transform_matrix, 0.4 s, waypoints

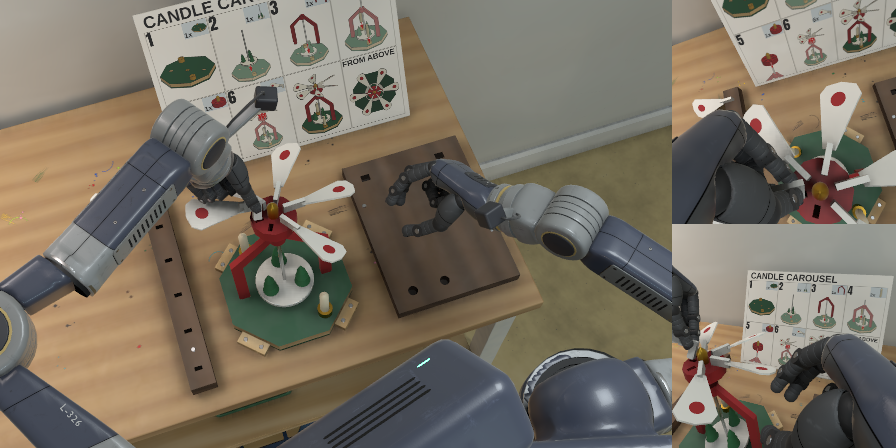R 430 -163 266, 10 67 -74, 99 0 14, 29, tips 15 25 124, 24 69 125, 6 69 125, -10 40 66, -21 39 59. L 527 27 246, -39 -30 -87, -87 -20 46, 0, tips 16 -37 125, 17 -54 126, 6 -44 67, -10 -42 60, -22 -41 55. Base. Camera -37 88 1307, 42 -14 -90, -32 -95 -1
right matrix: -0.089 0.991 0.103 0.430 0.743 -0.003 0.669 -0.163 0.663 0.136 -0.736 0.266; gripper: 0.029; thumb: 0.015 0.025 0.124; index: 0.024 0.069 0.125; middle: 0.006 0.069 0.125; ring: -0.010 0.040 0.066; little: -0.021 0.039 0.059
left matrix: 0.316 -0.866 -0.388 0.527 -0.931 -0.203 -0.304 0.027 0.184 0.457 -0.870 0.246; gripper: 0.000; thumb: 0.016 -0.037 0.125; index: 0.017 -0.054 0.126; middle: 0.006 -0.044 0.067; ring: -0.010 -0.042 0.060; little: -0.022 -0.041 0.055
base: 0.000 0.000 0.000

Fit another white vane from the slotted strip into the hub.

right matrix: -0.089 0.991 0.103 0.430 0.744 -0.003 0.668 -0.163 0.663 0.136 -0.737 0.266; gripper: 0.030; little: -0.021 0.038 0.058
left matrix: 0.322 -0.865 -0.385 0.527 -0.930 -0.213 -0.300 0.025 0.178 0.455 -0.873 0.242; thumb: 0.017 -0.044 0.123; index: 0.018 -0.049 0.125; middle: 0.006 -0.044 0.066; little: -0.021 -0.041 0.055
